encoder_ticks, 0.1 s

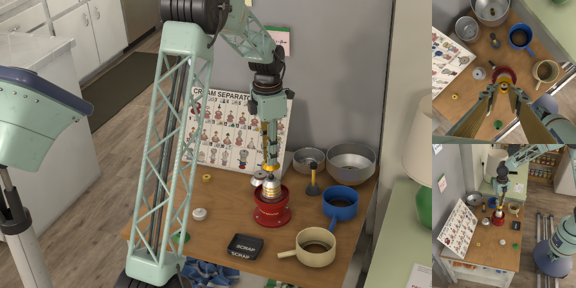R joints 30 26 107 0 47 49, 637 -346 991, 0 0 -100, -98 -19 0, 28. Torso joints 24. Base. Camera -825 -172 1992, 84 0 -54, -6 -100 -8
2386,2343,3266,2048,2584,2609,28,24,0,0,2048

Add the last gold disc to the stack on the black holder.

2386,2346,3269,2049,2577,2609,23,24,0,0,2048
